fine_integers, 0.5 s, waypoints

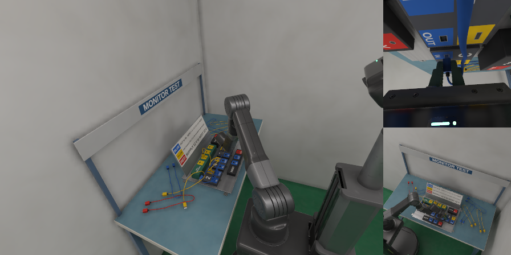R 398 -569 64, -1 -74 -68, 100 0 -2, 15. Base. Camera 67 501 920, 44 -73 -52, -89 -45 -13
39834,-56897,6361,17347,17407,-7783,1480,0,0,0

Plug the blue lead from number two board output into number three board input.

39761,-56848,5013,17391,17465,-7719,0,7,-9,0
